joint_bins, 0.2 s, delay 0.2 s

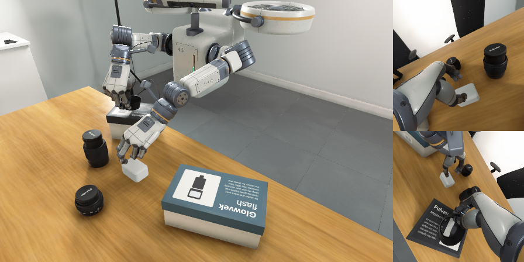R joints 103 -1 -79 57 -98 84 -149, 513 93 141, -17 -9 -98, 86 47 -19, 0, tips 15 43 124, 24 53 125, 5 52 125, -10 43 56, -22 42 51. L joints -60 137 42 71 121 -27 20, 628 251 79, 15 -27 -95, -99 -4 -14, 41, tips 15 -19 124, 24 -75 126, 7 -75 126, -10 -40 66, -22 -39 59. Torso joints 353. Camera 943 746 550, -64 -51 -57, -63 77 2

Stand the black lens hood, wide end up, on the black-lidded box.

131 128 117 124 142 122 126 0 128 128 128 128 128 128 128 128 128 128 128 128 128 128 128 128 128 128 128 128 129 128 244 128 128 128 128 128 128 128 128 128 128 128 128 128 128 128 129
